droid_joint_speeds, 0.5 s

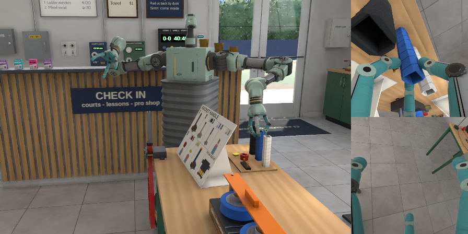R joints -12 75 55 141 -132 102 -81, 390 -409 441, 81 7 -59, 3 -100 -7, 142, tips 0 -82 147, 71 41 147, -71 41 147. L joints 63 87 -83 117 82 -80 4, 390 517 145, 26 22 -94, -54 84 4, 34, tips 0 25 147, 21 -13 147, -21 -13 147. Torso joints 429. Base. Camera 1853 718 598, -88 -40 -25, -41 91 -1

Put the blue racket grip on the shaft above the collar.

[0.00, 0.00, 0.00, 0.00, 0.00, 0.00, 0.00, 0.00, 0.000, 0.000, 0.000, 0.000, 0.000, 0.000, 0.000, 0.000, 0.000, 0.08, 0.04, 0.08, 0.05, 0.17, -0.16, 0.00, 0.90, 0.000, -0.026, -0.012, -0.032, 0.019, -0.019, 0.033, 0.019, -0.019, 0.000, 0.000, 0.000, 0.000]
